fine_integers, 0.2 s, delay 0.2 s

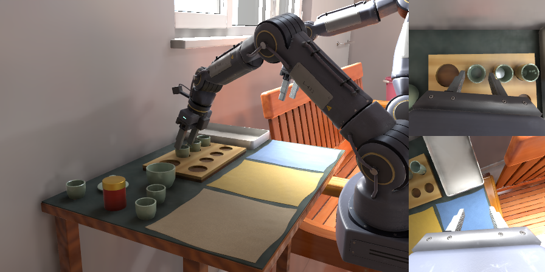R 437 -309 182, 25 -6 -97, -25 -97 -1, 58. L 660 14 62, 40 -4 -91, -10 -99 0, 55. Base. Camera 31 1024 411, 47 -84 -27, -87 -49 0
43734,-30902,18237,30642,-3921,4061,5790,66026,1426,6175,30487,-1542,6468,5504,0,0,0

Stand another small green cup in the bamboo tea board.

43708,-30893,18257,30639,-3921,4067,5790,66355,6519,9627,30511,-1175,6561,5804,-3,2,0
